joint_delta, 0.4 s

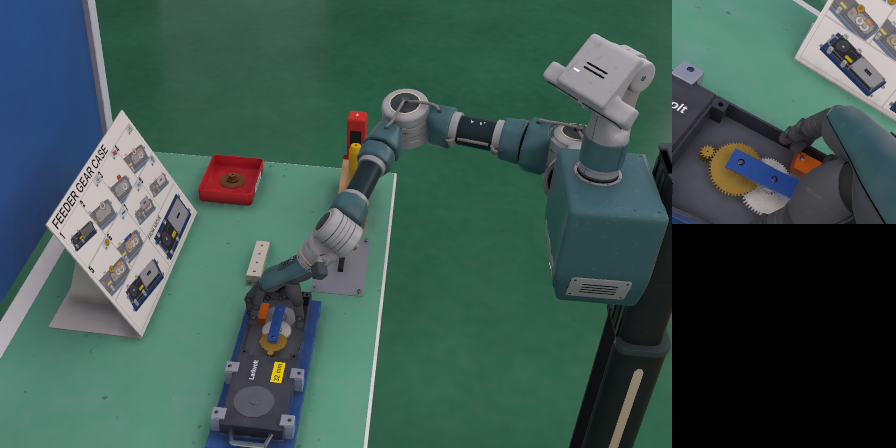R joints 89 21 -105 94 -131 61 -87, 601 63 58, 1 18 -98, 100 -3 1, 76, tips 17 4 127, 23 96 127, 6 94 127, -10 40 66, -22 39 60. Torso joints 689. Base. Camera 399 1291 1236, 6 -79 -60, -99 -10 3

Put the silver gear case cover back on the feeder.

R538559506567528523475502t497497497i501499498m500499498r500500500l500501500 B500500500
